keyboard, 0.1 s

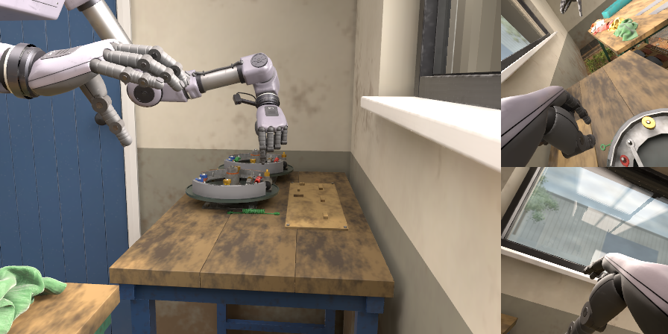R -127 36 590, 72 67 18, 69 -68 -25, 96, tips 15 -12 123, 26 105 124, 5 106 125, -16 106 122, -40 102 103. L 37 201 1181, 0 100 0, -10 0 100, 8, tips 15 -30 124, 22 -63 126, 5 -43 74, -11 -40 66, -27 -37 60. Base. Camera 346, 0 19 98, 100 0 0

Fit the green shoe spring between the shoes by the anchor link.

L> d6 f11 i2 e1
